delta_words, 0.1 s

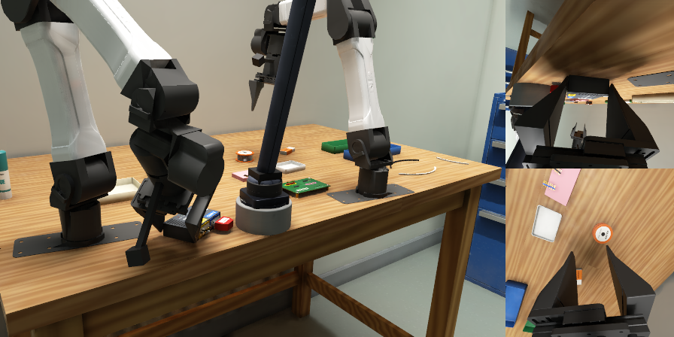R 30 164 1125, -18 98 -11, -96 -15 25, 48. L -114 295 635, 15 75 64, -94 -10 33, 61. Camera 313, 1 28 96, 100 -3 0

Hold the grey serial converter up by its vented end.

R left 6 down 2 near 4 tipnear 1 cw 2 open 1 L up 12 away 3 tipnear 1 ccw 1 tipright 1 close 5
